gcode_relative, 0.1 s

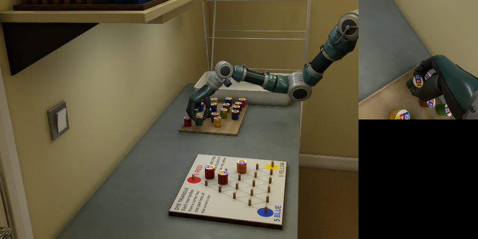R 389 -644 59, 4 -2 -100, 86 -51 5, 25, tips 15 26 124, 24 65 125, 7 67 125, -10 40 63, -21 39 57. Base. Camera 1589 512 708, -64 -68 -37, -72 69 -4

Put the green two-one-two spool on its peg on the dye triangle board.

G91 G1 X2.5 Y5.6 Z18.3 A0.0 B-0.1 C1.0 S9.7
